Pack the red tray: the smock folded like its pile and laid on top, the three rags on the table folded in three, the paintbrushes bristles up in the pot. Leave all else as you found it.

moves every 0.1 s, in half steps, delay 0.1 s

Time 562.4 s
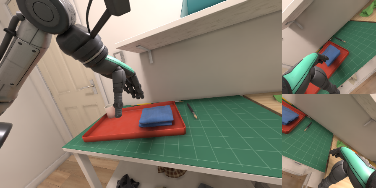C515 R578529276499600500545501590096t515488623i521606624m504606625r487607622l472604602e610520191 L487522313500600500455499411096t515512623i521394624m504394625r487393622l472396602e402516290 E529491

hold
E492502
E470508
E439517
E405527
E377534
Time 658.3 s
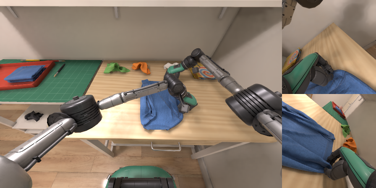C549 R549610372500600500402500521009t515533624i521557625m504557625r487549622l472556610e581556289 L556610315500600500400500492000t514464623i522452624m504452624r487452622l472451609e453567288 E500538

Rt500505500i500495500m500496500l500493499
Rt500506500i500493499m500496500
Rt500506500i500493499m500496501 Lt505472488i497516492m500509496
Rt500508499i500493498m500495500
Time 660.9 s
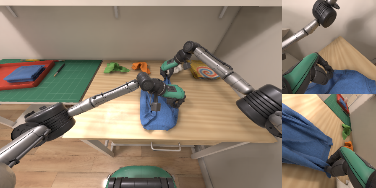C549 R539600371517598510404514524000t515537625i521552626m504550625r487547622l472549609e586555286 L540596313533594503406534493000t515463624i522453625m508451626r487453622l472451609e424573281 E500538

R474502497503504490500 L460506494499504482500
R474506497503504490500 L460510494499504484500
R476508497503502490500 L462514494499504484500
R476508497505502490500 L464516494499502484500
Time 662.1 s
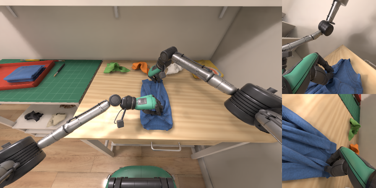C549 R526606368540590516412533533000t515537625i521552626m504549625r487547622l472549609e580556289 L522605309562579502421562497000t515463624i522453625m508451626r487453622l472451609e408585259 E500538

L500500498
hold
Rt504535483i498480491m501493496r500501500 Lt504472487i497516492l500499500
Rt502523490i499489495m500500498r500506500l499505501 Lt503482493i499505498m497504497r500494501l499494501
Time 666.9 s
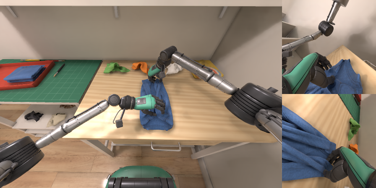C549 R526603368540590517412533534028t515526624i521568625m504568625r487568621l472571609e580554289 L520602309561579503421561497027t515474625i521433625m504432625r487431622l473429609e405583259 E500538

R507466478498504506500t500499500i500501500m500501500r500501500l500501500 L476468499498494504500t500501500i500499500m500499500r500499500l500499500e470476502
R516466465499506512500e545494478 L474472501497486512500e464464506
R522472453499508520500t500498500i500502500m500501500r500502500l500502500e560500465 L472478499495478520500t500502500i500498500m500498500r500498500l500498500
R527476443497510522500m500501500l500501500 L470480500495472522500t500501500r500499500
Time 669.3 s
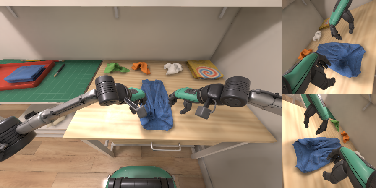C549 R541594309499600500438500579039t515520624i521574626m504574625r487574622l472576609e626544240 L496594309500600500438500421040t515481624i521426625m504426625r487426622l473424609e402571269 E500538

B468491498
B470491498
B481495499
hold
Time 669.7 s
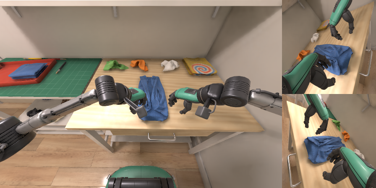C549 R541594310499600501438499579039t515520624i521574626m504574625r487574622l472576609e625544243 L496593310500600501438501421040t515481624i521426625m504426625r487426622l473424609e401571272 E500538

hold
hold
hold
hold
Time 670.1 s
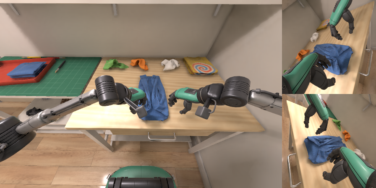C550 R541594309500600499438500579039t515520624i521574626m504574625r487574622l472576609e626544239 L496594309500600499438500421040t515481624i521426625m504426625r487426622l473424609e403571268 E500538

hold
hold
hold
hold
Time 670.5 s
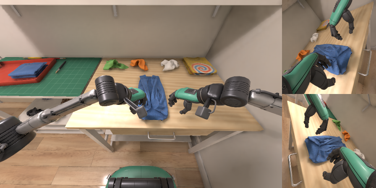C549 R541594309499600500438500579039t515520624i521574626m504574625r487574622l472576609e626544240 L496594309500600500438500421040t515481624i521426625m504426625r487426622l473424609e402571269 E500538

hold
R482512497500502500500 L506514496500498500500
R464526498500504500500 L510528494500494500500
R456532498500506500500 L512536493500492500500
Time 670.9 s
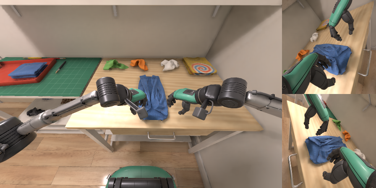C549 R539596309499600500439500579039t515520624i521574626m504574625r487574622l472576609e625545242 L497596309500600500439500421040t515481624i521426625m504426625r487426622l473424609e403571269 E500538

R460530500500506500500 L512534493500492500500
R470532498500504500500 L508532494
R480532499 L506530496502498500500
R490530499 L504528498
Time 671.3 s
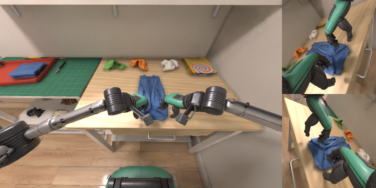C549 R531604308500600500442500581039t515520624i521574626m504574625r487574622l472576609e620555248 L499604307500600500443500418040t515481624i521426625m504426625r487426622l473424609e405576267 E500538

R494528498 L502526498
R498524500 L500522500
R500520500 L500518500
R500516500 L500516500
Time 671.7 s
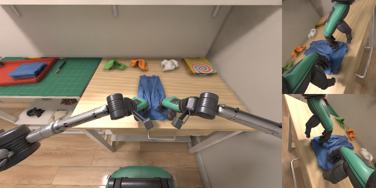C549 R530609308500600500442500581039t515520624i521574626m504574625r487574622l472576609e620558247 L500609307500600500443500418040t515481624i521426625m504426625r487426622l473424609e405577266 E500538

R500514500 L500514500
L498510500
Ri500502500 Li500499500
Lm500499501
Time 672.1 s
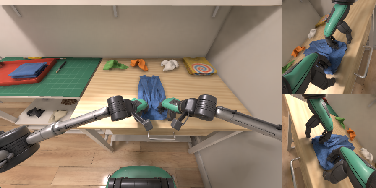C549 R530610309499600501442499581038t515520624i521573625m504573625r487574622l472576609e620558248 L500610308501600501443502418039t515481624i521427625m504427625r487426622l473424609e404578265 E500538

R502508500498502498500
Li500498501m501498502
Rm500501501
Ri500503501
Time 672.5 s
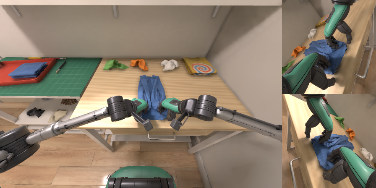C549 R530610309500600501443499582038t515520624i521573625m504574625r487574622l472576609e620558248 L500610308501600502443502418039t515481624i521426625m504427625r487426622l473424609e404578265 E500538

Rt500502501i500499501m500499501r500497500l500497500 Lt500497500i500502500m500502501r500503500l500502500
Rt500504500i500496500m500496500r500495500l500494500 Lt500494500i500506500m500505500r500505500l500504500
Rt500505500i500495500r500495500 Lr500505500l500504500
Rt500505500i500494500m500495500r500495500l500495500 Lt500495500i500506500m500505500r500505500l500504500
R502508498t500504500r500495500l500495500 Lt500496500i500506500m500504500r500505500l500505500
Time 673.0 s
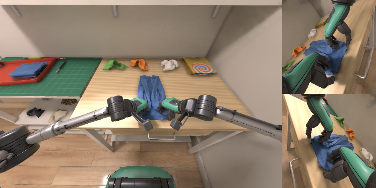C549 R530610309499600501442499582032t515524624i521570625m504571625r487570622l472571609e620558247 L500610308501600502443502418030t515475624i521430626m504430625r487431622l472428609e404578265 E500538

Rt500504500i500494500m500496500r500495500l500495500 Lt500496500i500506500m500504501r500505500l500505500
Rt500504500i500494500m500496500r500495500l500495500 Lt500495500i500507500m500504501r500506500l500505500
Rt500504500i500493500m500496500r500495500l500495500 Lt500495500i500507499m500504500r500506500l500505500
Rt500504500i500499499m500496500r500495500l500495500 Lt500496500i500508499m500505500r500506500l500506500
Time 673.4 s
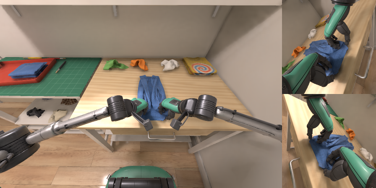C549 R530610309499600501443499582022t515529624i521566626m504566625r487563622l472564609e620558247 L500609308501600502443502418019t515469625i521436626m504436625r487438622l472435609e404578265 E500538

Rt500504500m500496500r500495500l501495500 L498510498t500495500i500508499m500505500r500506500l500506500
Rt500505500m500496500r500495500l501495500 Lt500495500i500505500r500506500l500506500
Rt500505500m500496500r500494500l500495500 Lt500495499i500500499m500504500r500506500l500506500
Rt500505500i500501500m500496500r500494500l500495500 Lt500495499m500504500r500506500l500506500
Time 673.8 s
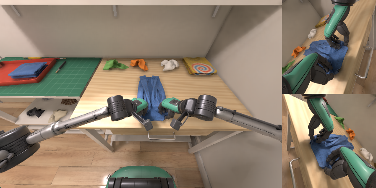C549 R530610309499600501442499582016t515534625i521566625m504563625r487557622l473558609e619559247 L500609308501600502443502418010t515465625i521440626m504440625r487445622l472441609e404578265 E500538

Rt500505500m500496500r500494500l500495500 Lt500495500m500505500r500506499l500506500
Rt500505500m500496501r500494500l500495500 Lm500499500r500506499l500506500
Rt500505500i500502501m500501501r500494499l500495500 Lt500496500i500499500m500499500l501505500
Rt500506500m500501500 Lt500494499
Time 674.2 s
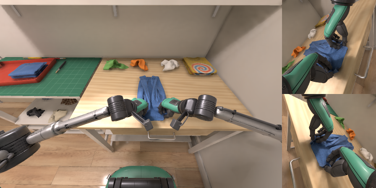C549 R530610309500600501442499582008t515540625i521566625m504560626r487549622l472551609e619559248 L500610308501600501443502418006t515461625i521439625m504441625r487452621l472450610e404578265 E500538

Rt500506500 Lt500494500m500499501
Rt500505499 Lt500494500i500499501
Rt500506498i500497500m500498500r501511500l500507500 Lt500494499
Rt501516492i499491497m500495498l500511500 Lt501488495i499505498m500503499r500492500l500492500
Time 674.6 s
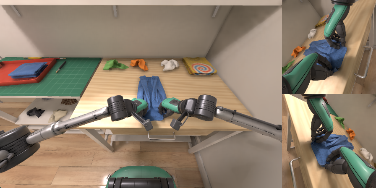C549 R530610309500600501442499582005t516544625i521567625m504561625r487548621l472549609e620559248 L500610308501600501443502418003t515457626i521438625m504441625r487453621l473451610e404578265 E500538

Rt503526486i499485495m500492497 Lt502475490i499513496m500508498r500494500l500494500
Rt503526485i499485495m500491496 Lt503467484i499518494m500511497
Rt503525486m501491497
Lm501510496
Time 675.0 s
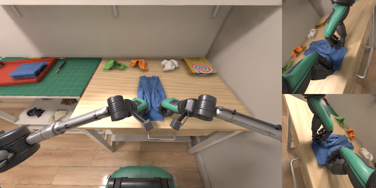C549 R530610309500600501442499582000t516549623i521564624m504561625r488558621l472560609e619559248 L500609308501600501443502418000t515455625i521440626m504441625r487447621l473445610e404578265 E500538

Lt504467484i499517493m501511496
hold
R502504500 L498508500
R502490504 L498494504496498502500
R502474508496500500500 L498476508494498502500
R501460510494500500500 L501464512494500500500l500501500
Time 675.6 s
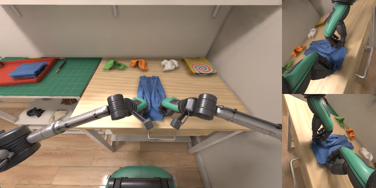C549 R530608309500600500443500582000t516549623i521564624m504561625r488558621l472560609e619558248 L500608308500600500443500418000t516455625i522440625m504441626r487447621l473445610e405577266 E500538

R501456510 L501458512496500500500i498518493
R501458510496500500500 L499458510496500500500r500501500
R501460514494500500500 L501458512494500500500
R501464518494500500500 L501462518494500500500e509480524
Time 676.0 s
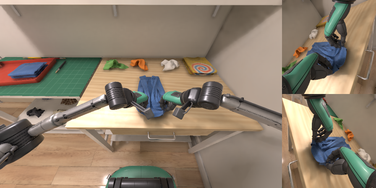C549 R530600311500600496442503582000t516549623i521564624m504561625r488558621l472560609e619557250 L499600310500600497443497418000t515455625i522440625m504441626r487448621l473446610e406575269 E500538

R501466522494500500500 L501464524494500500500
R501468526492500500500 L499468526492500500500
R504470530490500501500 L501470528490500501500
R504470532490500501500 L502472532490500501500
